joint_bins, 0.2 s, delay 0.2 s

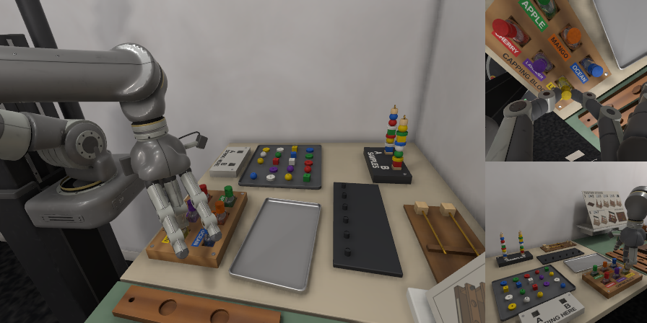R joints 102 61 110 139 -89 95 58, 362 -125 75, 5 -5 -100, 68 -73 7, 13, tips 0 -19 175, 30 126 156, 0 17 177, -30 126 156. Torso joints 609. Base. Camera 606 -521 391, -20 88 -43, 98 17 -11

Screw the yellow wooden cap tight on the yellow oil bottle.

127 126 127 128 129 128 155 0 128 128 128 128 128 128 128 128 128 128 128 128 128 128 128 128
